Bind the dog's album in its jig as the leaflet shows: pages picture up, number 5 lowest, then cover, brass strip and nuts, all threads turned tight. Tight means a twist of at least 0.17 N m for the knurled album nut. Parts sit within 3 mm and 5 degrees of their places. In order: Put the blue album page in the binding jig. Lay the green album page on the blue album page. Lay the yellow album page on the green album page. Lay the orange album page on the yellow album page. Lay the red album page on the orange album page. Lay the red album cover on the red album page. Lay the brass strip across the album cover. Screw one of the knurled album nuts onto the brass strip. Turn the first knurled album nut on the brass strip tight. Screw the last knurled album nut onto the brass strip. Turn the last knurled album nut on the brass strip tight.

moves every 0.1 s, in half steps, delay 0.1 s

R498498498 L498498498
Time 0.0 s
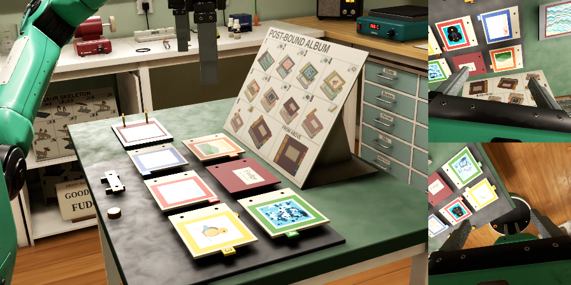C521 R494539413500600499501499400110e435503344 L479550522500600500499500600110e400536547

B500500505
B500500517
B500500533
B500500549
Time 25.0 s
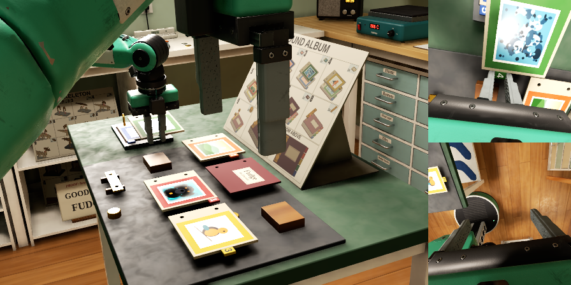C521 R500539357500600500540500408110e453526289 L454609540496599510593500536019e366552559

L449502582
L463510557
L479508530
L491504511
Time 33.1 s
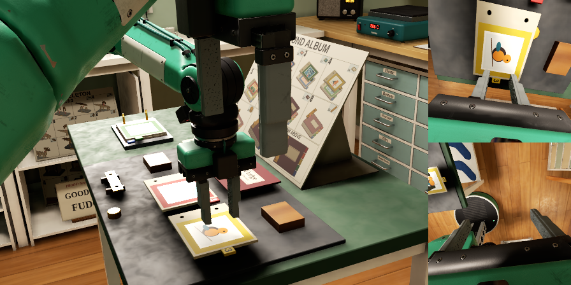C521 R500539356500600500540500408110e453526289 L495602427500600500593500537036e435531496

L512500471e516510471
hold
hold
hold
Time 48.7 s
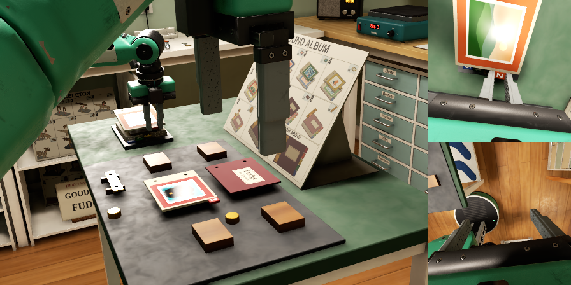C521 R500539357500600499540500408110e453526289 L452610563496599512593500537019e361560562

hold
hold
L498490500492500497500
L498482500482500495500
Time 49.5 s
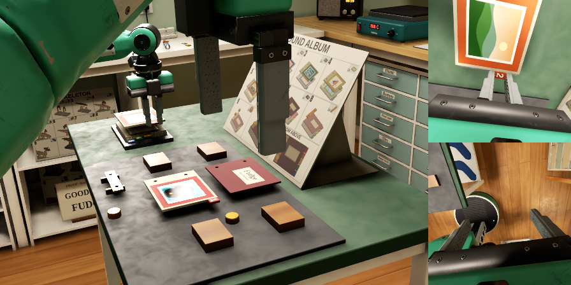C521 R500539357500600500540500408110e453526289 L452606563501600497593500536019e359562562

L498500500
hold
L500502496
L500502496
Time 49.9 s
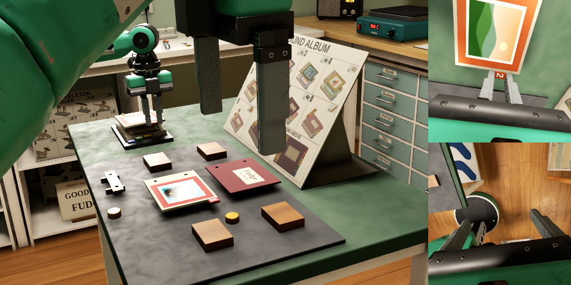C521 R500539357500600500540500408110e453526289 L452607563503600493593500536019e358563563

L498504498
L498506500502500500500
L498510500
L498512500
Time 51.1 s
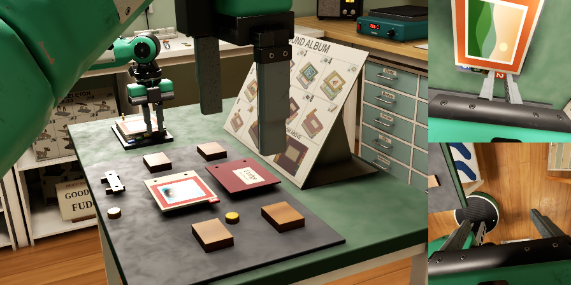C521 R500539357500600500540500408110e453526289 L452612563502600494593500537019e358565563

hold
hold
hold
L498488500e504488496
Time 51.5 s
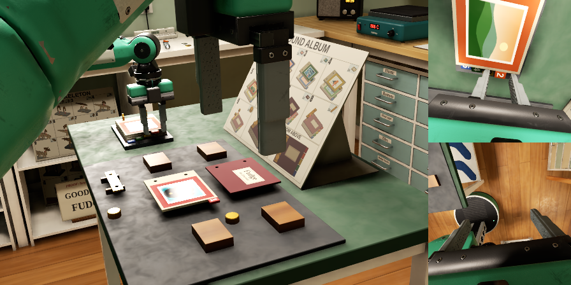C521 R500539357500600499540500408110e453526289 L452612563502600494593500537036e358565563

L498472500
L503452490
L508440475
L521444446
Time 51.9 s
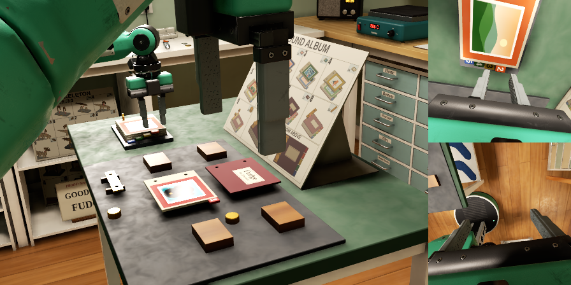C521 R500539357500600499540500408110e453526289 L452606562502600494593500537036e358563562

L534464408e543464488
L544484381502500502500e556456483
L547498371e566456477
L549504370502500500500e572460474
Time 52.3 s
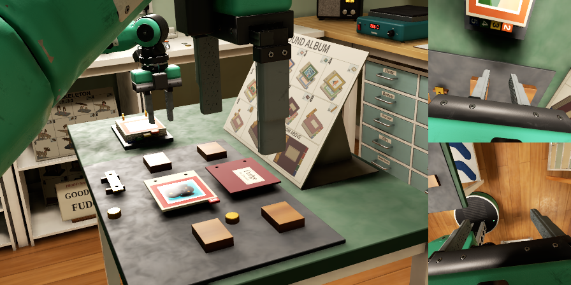C521 R500539357500600499540500408110e453526289 L460599542501600495593500537036e366555560

L547506371502500500500e579464470
L547506371e585462465
L547506371502500500500e588462457
L549506372e593464450
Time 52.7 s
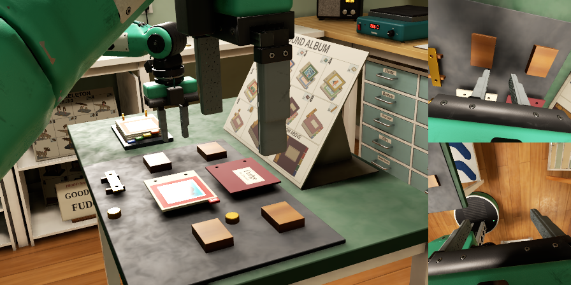C521 R500539357500600499540500408110e453526289 L471601515501600497593500537036e382547554

L549506372502500500500e595470442
L549504372e596472436
L549504372500500500500e594476430
L546504375500500500500e591480423
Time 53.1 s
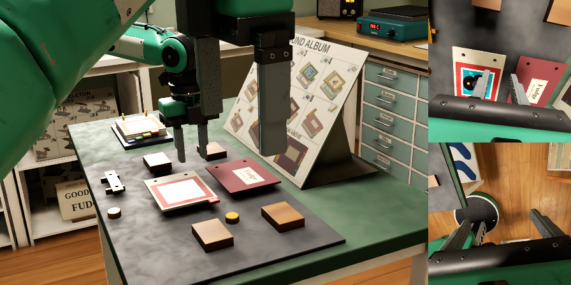C521 R500539356500600500540500408110e453526289 L482602488500600499593500537036e402539541

L544506379502500500500e587486421
L537504397e572492428
L529502422e553496444
L516502457e529500468
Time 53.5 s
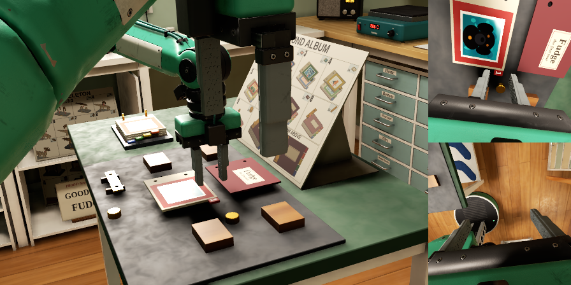C521 R500539356500600500540500408110e453526289 L491603465499600501593500537036e419535525

L505500482
hold
hold
hold
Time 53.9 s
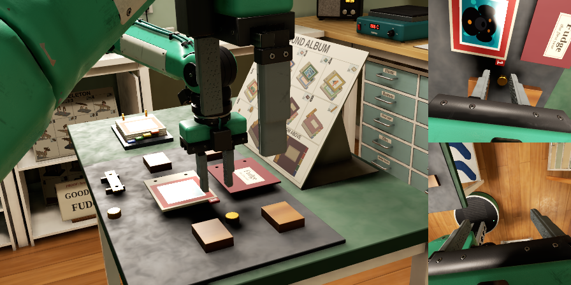C521 R500539356500600500540500408110e453526289 L492603461500600500593500537036e423535521

hold
hold
L496498504
hold
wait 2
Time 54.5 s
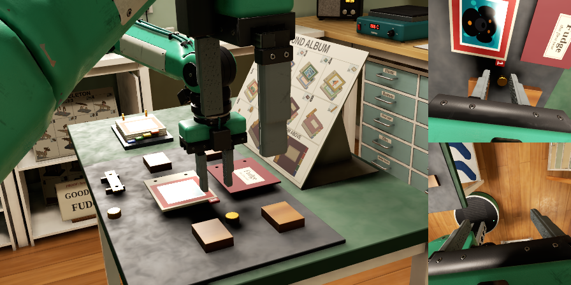C521 R500539356500600500540500408110e453526289 L492603461500600500593500537036e423535521

L496510506
L493524509
L493534511
L493534509
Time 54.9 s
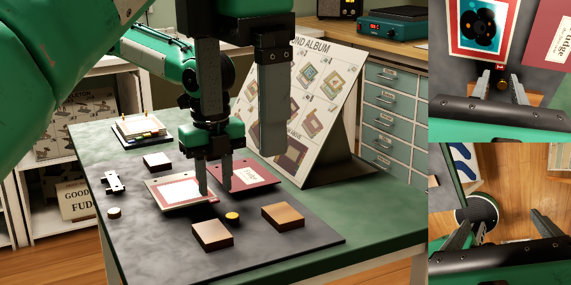C521 R500539356500600500540500408110e453526289 L492607462500600500593500537036e423536522

L494528505
L496520502
hold
L498502500
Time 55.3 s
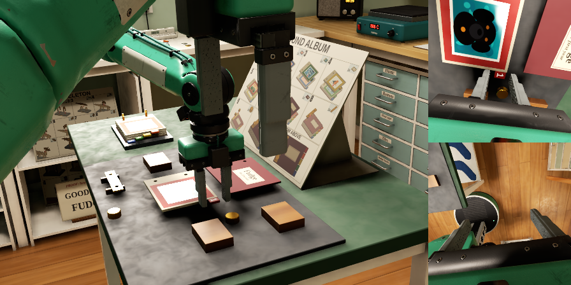C521 R500539356500600500540500408110e453526289 L491613463500600500593500537036e424539524

L498498502
hold
L498498502498500500464
Le500496496
hold
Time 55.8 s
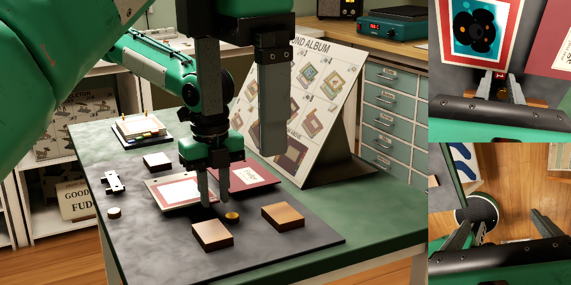C521 R500539356500600500540500408110e453526289 L491613463500600500593500537019e424540524

hold
L498496502
L495478508
L490460519
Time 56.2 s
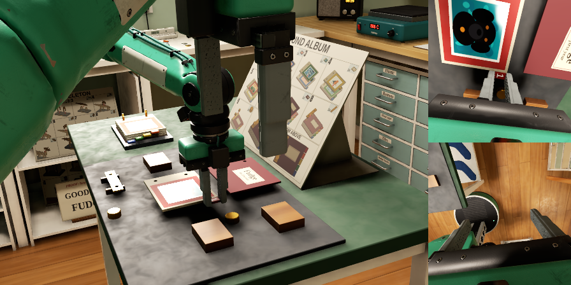C521 R500539356500600500540500408110e453526289 L491612463500600499593500537019e423539524

L482458551502500500500
L471472586e448498548
L463486609504500500500e437506559
L458496617506500502500e433512561
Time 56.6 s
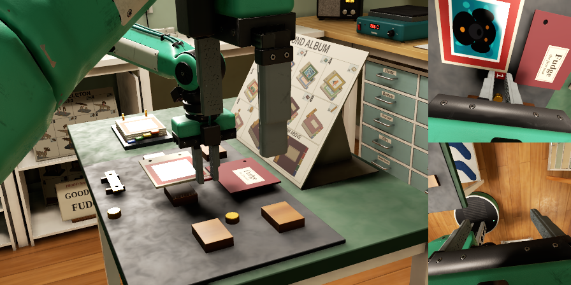C521 R500539356500600500540500408110e453526289 L487605476500600500593500537019e416537530

L458502619506500502500e433518559
L460502619506500502500e431520554
L460502621506500502500e432522550
L458502621506500502500e434524545
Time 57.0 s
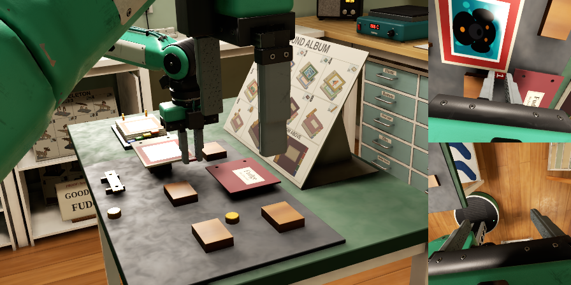C521 R500539356500600500539500408110e453526289 L478606501499600504593500537019e401540543

L458502621506500502500e434524541
L460502621508500503500e437526537
L460502621508500503500e439528533
L460502621506500502500e442526527
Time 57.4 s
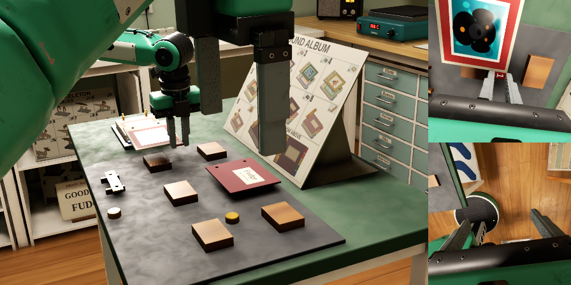C521 R500539357500600500540500408110e453526289 L470607526497600508593500536019e386546552

L460500619506500502500e444526523
L460500617506498500500e450526520
L463500609506498500500e456528518
L466500599e465526515
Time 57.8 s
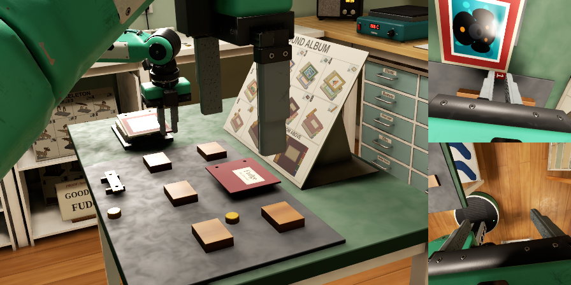C521 R500539357500600500540500408110e453526289 L461608551496599510593500537019e373552558

L476506572e477518510
L484510545e488512505
L492506519
hold
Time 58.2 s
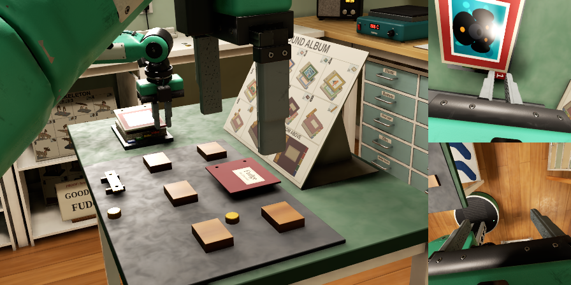C521 R500539357500600499539500408110e453526289 L457609565496599511593500537019e366556560

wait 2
L500498498
hold
L500498496
L500498496
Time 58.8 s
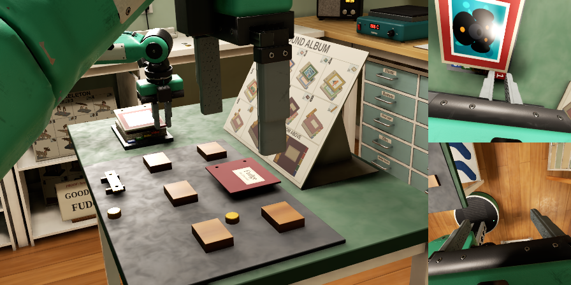C521 R500539357500600499540500408110e453526289 L457610565496599512593500537019e366557560

hold
hold
L498490498490502497500
L498484500480502494500
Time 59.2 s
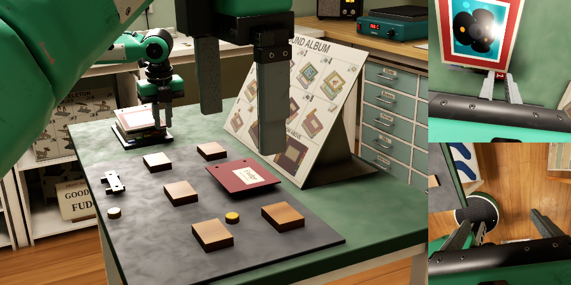C521 R500539357500600499540500408110e453526289 L457609565496599511593500537019e366556560

L498482500476502494500
L498486500478500494500
L498490500484500495500
L498494502488500495500
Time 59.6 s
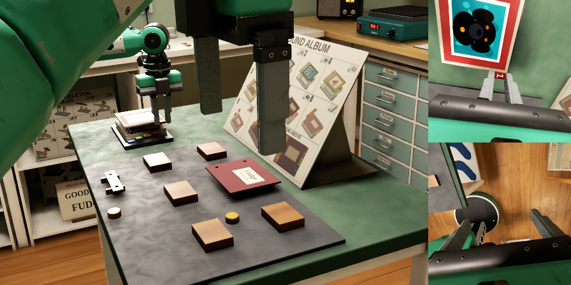C521 R500539357500600500540500408110e453526289 L457607565500600495593501536019e365559561

hold
L498500498
L500504496
L500504496
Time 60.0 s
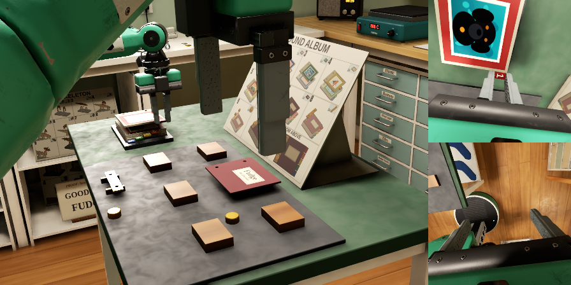C521 R500539357500600500540500408110e453526289 L457606565502600492593501536019e364560562

L498506496
L498508498500500500500
L498512500
L498516500
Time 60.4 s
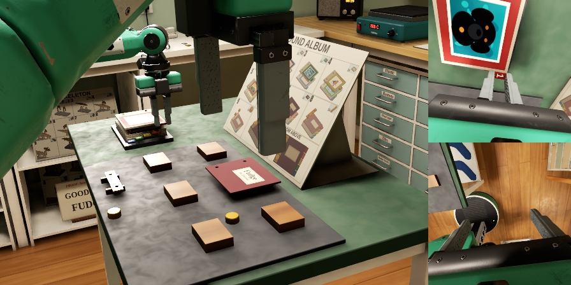C521 R500539357500600500540500408110e453526289 L457608565502600493593501536019e364561562

L498514500e500500500
L498508500
L498502498500500498500
hold
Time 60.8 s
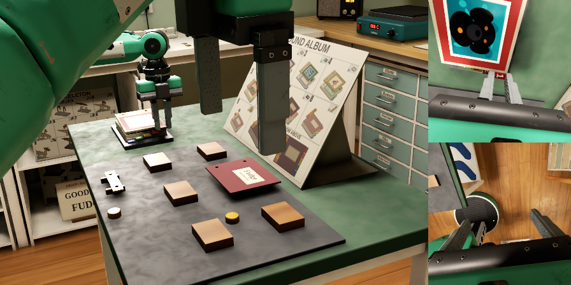C521 R500539357500600499540500408110e453526289 L457611565502600493593501536019e364561562

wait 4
L498498500
hold
hold
hold
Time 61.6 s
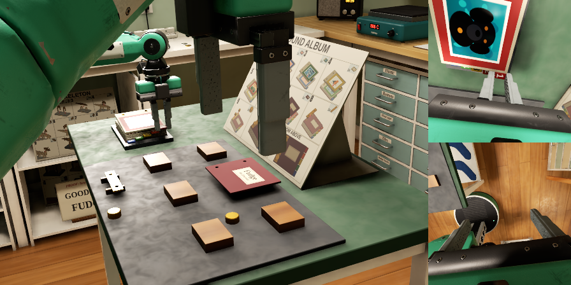C521 R500539357500600500540500408110e453526289 L457611565502600493593501536019e363561562

hold
L498494498492500497500
L498492498487500493500
hold
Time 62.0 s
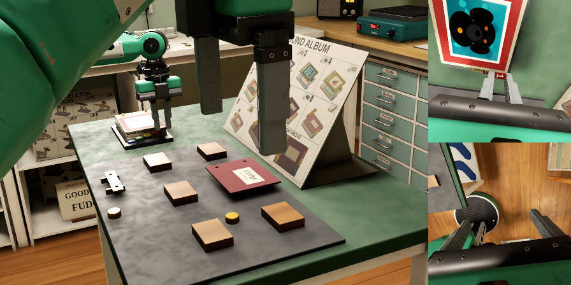C521 R500539357500600500540500408110e453526289 L457611565504599489593501536019e363562562

L498500498496500498500
hold
L500500500
hold
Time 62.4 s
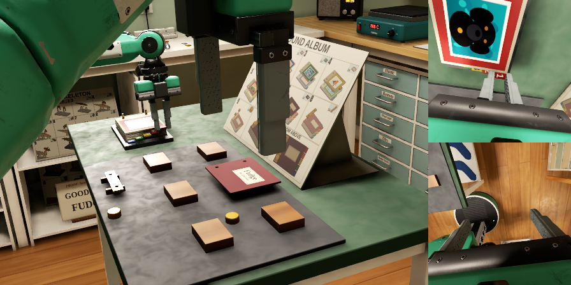C521 R500539357500600499540500408110e453526289 L457611565506599485593500536019e362563563

hold
L498498498500500500540
L498498498500500500540
L498498498500500500540
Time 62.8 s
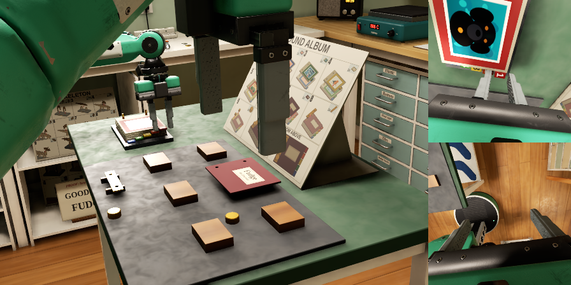C521 R500539357500600499540500408110e453526289 L457611565506599485593500536040e362563563

L498498500500500500540
L498498500500500500540
hold
hold
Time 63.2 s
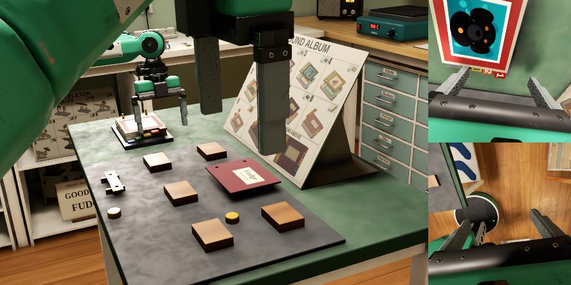C521 R500539357500600499540500408110e453526289 L457611565506599485593500536109e362563563

hold
L498494498
L498480498
L500464496
L509450483
L521446464e527466488
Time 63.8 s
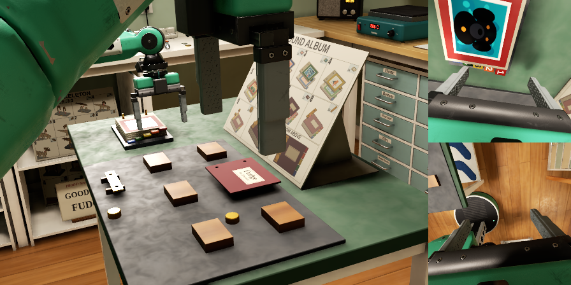C521 R500539357500600499540500408110e453526289 L457607565506599485593500536109e362562562

L542460431504500502500e546460484
L558482404506500502500e564460479
L569498389506500502500e576464476
L570504387506500502500e583462471
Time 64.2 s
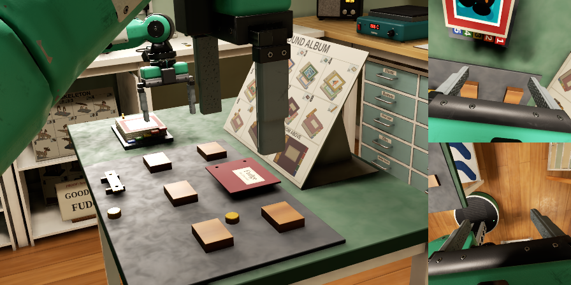C521 R500539357500600499539500408110e453526289 L465600552505599487593500536109e370555559

L567506389508500503500e587464465
L569506389508500501500e592466457
L569506389506500500500e594470452
L569506389506500502500e597474444
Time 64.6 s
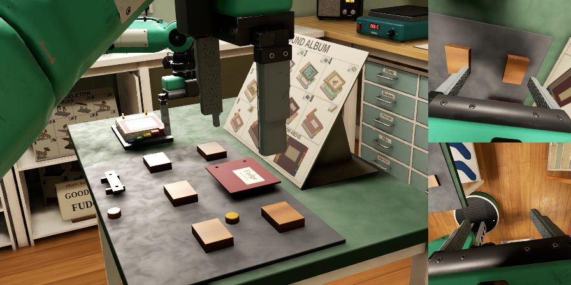C521 R500539357500600499540500408110e453526289 L480601529503600493593500537109e388547552

L567506391506500502500e597478438
L567504391506500502500e596482432
L565504393506500500500e592488429
L562506401504500500500e584494429
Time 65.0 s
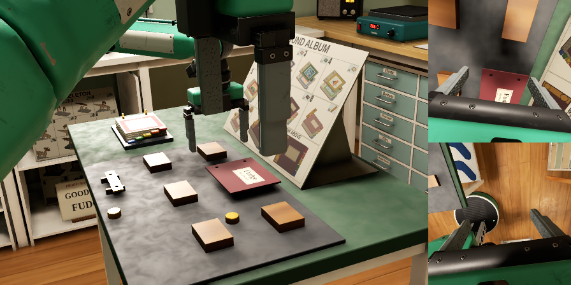C521 R500539356500600500540500408110e453526289 L496602506500600498593501537109e408541539

L549504422
L530502448
L512500475
hold
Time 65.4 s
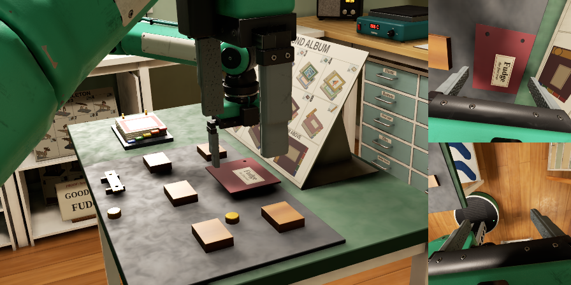C521 R501539356500600500540500408110e453526289 L507604489499600500593501537109e422541527

hold
L498498502
L498500502502500498500
L487510509505500488500
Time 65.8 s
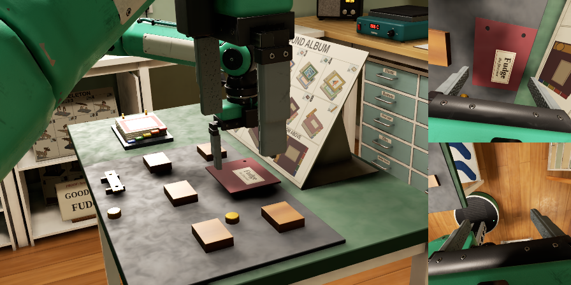C521 R500539356500600500540500408110e453526289 L507604488500600500593500537109e423541527

L479520516508500479500
L483526515508500479500e468492523
R496498502500500498500 L494528505505500482500
L500528500
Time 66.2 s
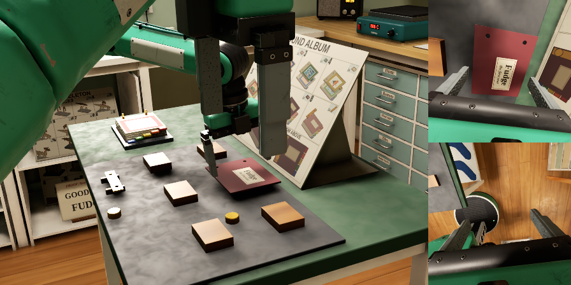C521 R500539356500600500540500408110e453526289 L505607490511599505592488536109e417539531

L502524502
L504516504
L506508504
L504504502
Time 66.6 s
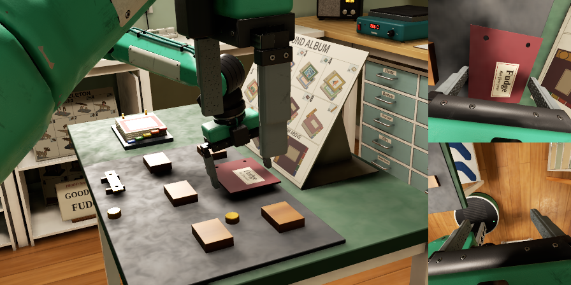C521 R500539356500600500539500408110e453526289 L505613490515599506592484536109e417541532

L502504502
L500502500500500502500
L498500500498500506500
L496498500497500508500
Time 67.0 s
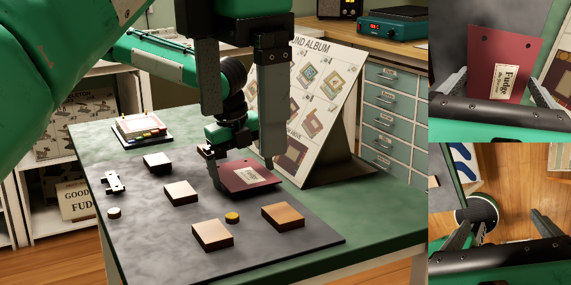C521 R500539356500600500540500408110e453526289 L506614491514599506592485536109e418542531

L496496500497500508500
hold
hold
hold
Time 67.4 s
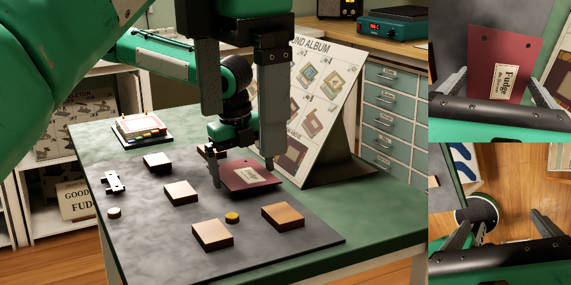C521 R500539356500600500540500408110e453526289 L506614490509599504593490537109e420543531

hold
L498498502
hold
L498498504
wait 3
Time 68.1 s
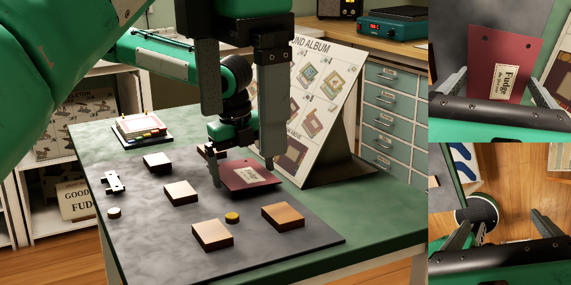C521 R500539356500600500540500408110e453526289 L506614491509599504593490537109e420543531

L498500500
L498502500
hold
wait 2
L498498500500500500490
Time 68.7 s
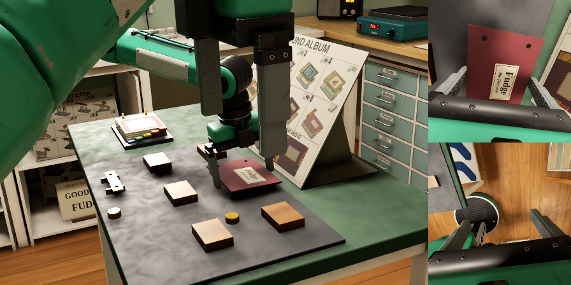C521 R500539356500600500540500408110e453526289 L506614491510599504593490537109e420543531

L498498500500500500490
L498498502500500500490
hold
L496488502e498492496
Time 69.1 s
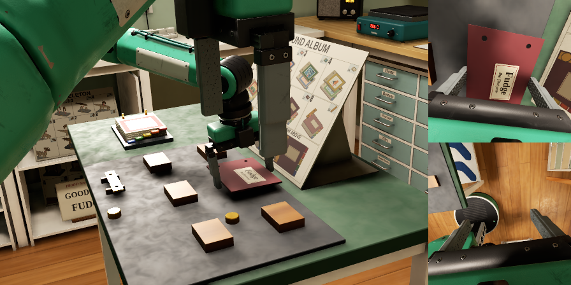C521 R500539356500600500540500408110e453526289 L506614491509599504593490536108e420543531

L496468500e497486494
L489446511e484482501
L475434534e464482517
L455442560496500498500e441488539
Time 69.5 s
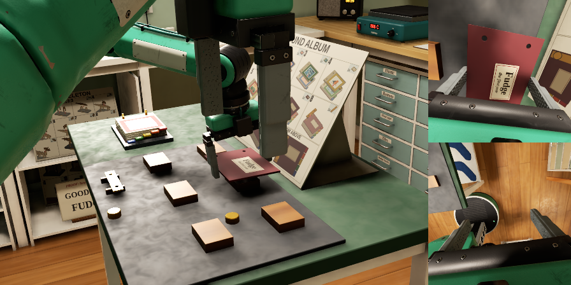C521 R500539356500600500540500408110e453526289 L505607492509599504593490536108e418540531

R496496504 L437470583494500498500e421502560
L428492596494500498500e410518569
L426498598494500498500e408526567
L426498596494500498500e407530560
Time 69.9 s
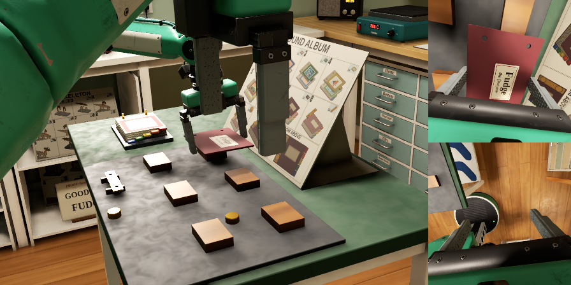C521 R500539357500600500540500408110e453526289 L492601510512599500592489537108e402540542

L426496594494500498500e405532554
L426496596494498496500e406538548
L426496598494498496500e408542543
L426498596494500498500e411542535
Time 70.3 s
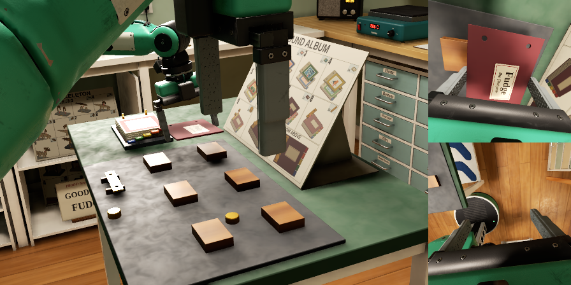C521 R500539357500600500539500408110e453526289 L477601530515599496592488538108e381547554

L426498596494500498500e415546529
L428498596494500498500e420548523
L428498598494500498500e422546518
L428496596494500496500
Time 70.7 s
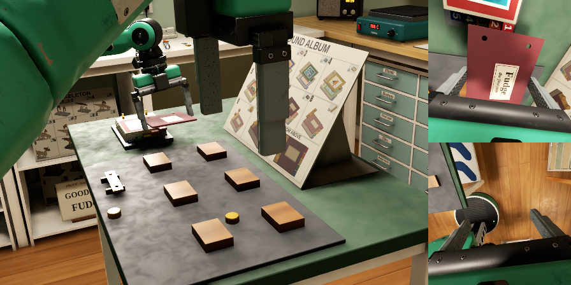C521 R500539357500600500539500408110e453526289 L461601551517598491592488538108e362557561

L428496594494498498500
L430498591
L435500585500500500500e456530502
L448506566
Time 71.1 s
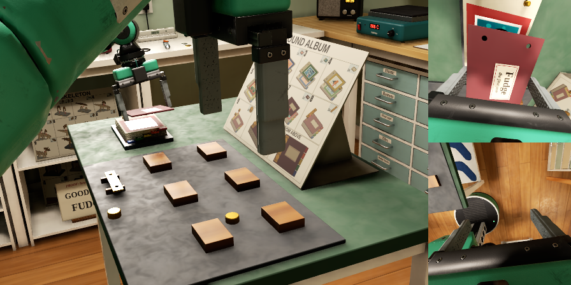C521 R500539357500600500539500408110e453526289 L446601570519597487591487539108e348567563

L466512541
L484514521
L496506506
hold
